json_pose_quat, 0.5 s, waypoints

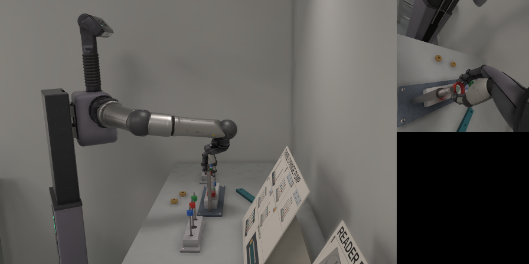R 379 -408 138, 0 0 -100, -15 99 0, 23, tips 12 20 104, 21 55 105, 5 57 105, -8 36 47. Base. Camera -221 -1709 604, 39 90 -21, 91 -40 -4
{"arm": {"position": [0.379, -0.408, 0.138], "rotation": [0.001, -0.076, 0.997, -0.001], "gripper": 0.023, "thumb": [0.012, 0.020, 0.104], "index": [0.021, 0.055, 0.105], "middle": [0.005, 0.057, 0.105], "ring": [-0.008, 0.036, 0.047]}, "base": [0.000, 0.000, 0.000]}

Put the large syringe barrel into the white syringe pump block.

{"arm": {"position": [0.379, -0.408, 0.143], "gripper": 0.009, "thumb": [0.013, 0.031, 0.102], "index": [0.019, 0.050, 0.104], "middle": [0.005, 0.052, 0.104]}}
